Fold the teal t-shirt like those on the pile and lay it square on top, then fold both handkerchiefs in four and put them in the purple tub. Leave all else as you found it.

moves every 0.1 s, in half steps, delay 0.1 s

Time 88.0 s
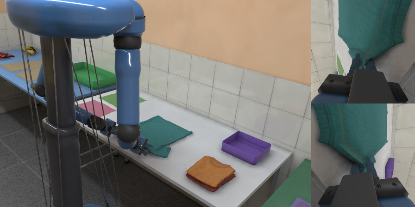C524 R507732618555558561539418543022e486650520 L458732662555558560461582457022e363650622

R483498469482500516500 L471498477481500515503
R481494464478500520504 L467492476476500519504
R480486466476500521500 L469486477476498521500
R487478474482504522506 L475480485478496517506
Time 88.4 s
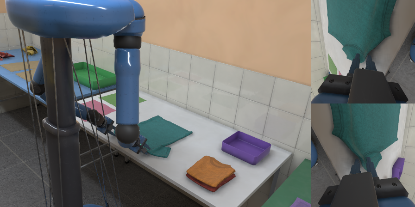C524 R503732611545573550549432554026e485648514 L452731657546573551452568445022e357647621

R495472483490514522500 L486472494478490509500
R502468493495520521503 L492468500479484503503
R504464496495522521500 L496464501480480502500
R503462497497522521500 L497462503480480502500
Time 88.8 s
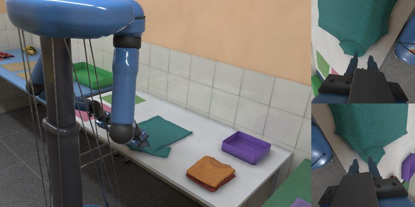C524 R502726608538583541563444554031e480646510 L449726655537582542452556432031e355645615

R503464497497522521500 L497464503480482502500
R503468497499524520504 L498468504480482502504
R504472499500526518500 L498472504484478501500
R504476499501528516500 L498476504486476499500
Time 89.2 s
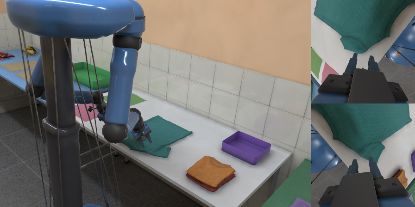C524 R503717607530589533581458540035e474646511 L448717656530589533464543417035e357646609

R506478500501528513500 L500478506487476498500
R506478500501528513503 L501478507489476499503
R506480500501528513500 L500480506489476499500
R507480502502528511500 L501480504489476497500
